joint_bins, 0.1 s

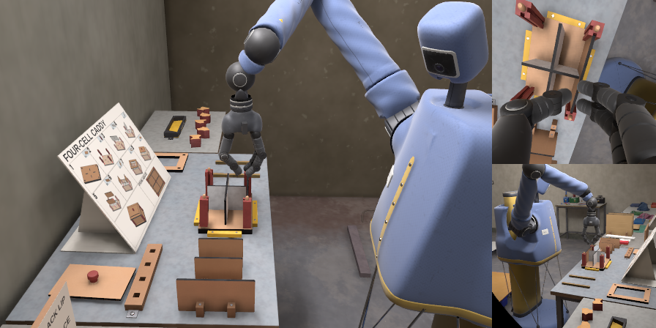R joints 143 27 -120 127 -60 37 -12, 556 -74 163, -3 0 -100, -94 -33 3, 6, tips 0 -15 175, 15 14 177, -15 15 177. Torso joints 457. Base. Camera 393 976 671, 13 -90 -42, -99 -15 1

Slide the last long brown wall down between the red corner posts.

125 120 131 125 131 126 119 18 128 127 129 128 129 128 128 128 128 129 128 128 128
